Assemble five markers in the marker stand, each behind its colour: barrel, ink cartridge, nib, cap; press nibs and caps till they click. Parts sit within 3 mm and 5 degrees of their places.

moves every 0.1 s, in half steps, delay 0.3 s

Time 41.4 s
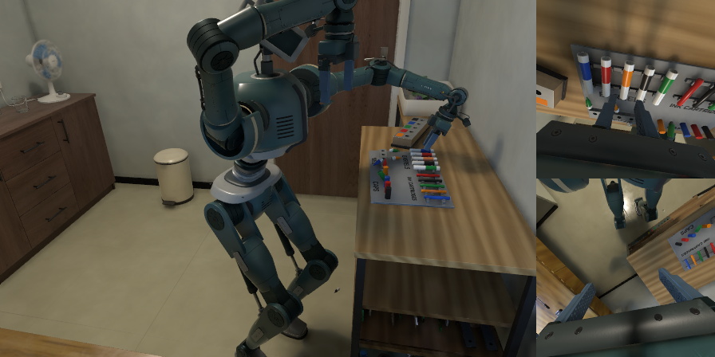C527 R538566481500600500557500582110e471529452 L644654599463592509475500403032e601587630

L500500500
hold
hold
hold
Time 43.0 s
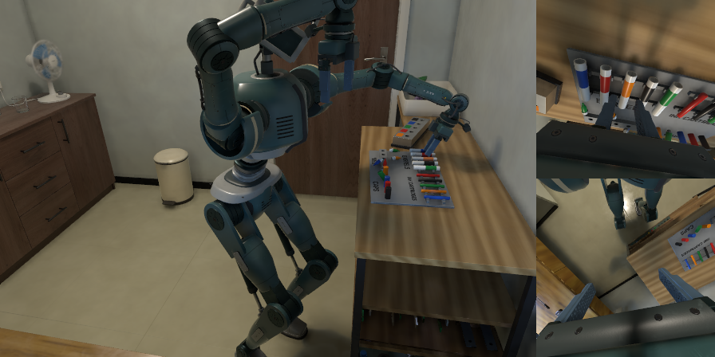C527 R538566481500600500557500582110e471529452 L646659599462592508479500402032e602589629

hold
L500516502
L499532504498498500500
L500538502
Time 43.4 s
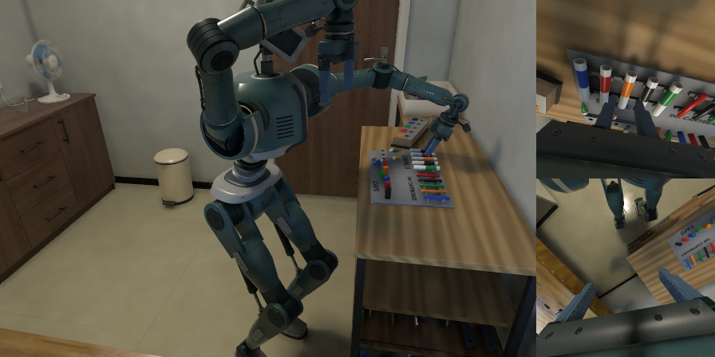C527 R538566481500600500557500582110e471529452 L646659599462592508479500402032e602589629

L500534502500500500468
L500520500
hold
hold
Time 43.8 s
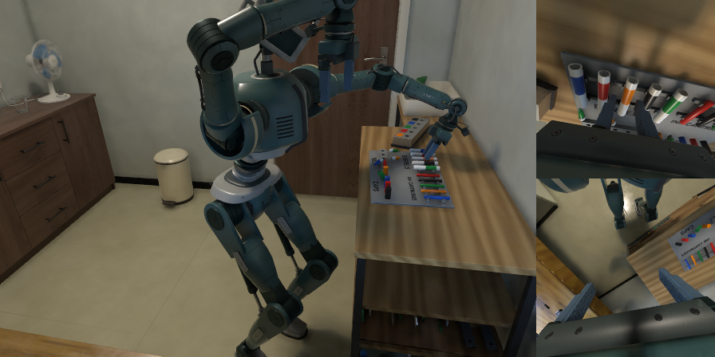C527 R538566481500600500557500582110e471529452 L645664599462592507480499402032e602591628

hold
hold
L500494500
L500468500
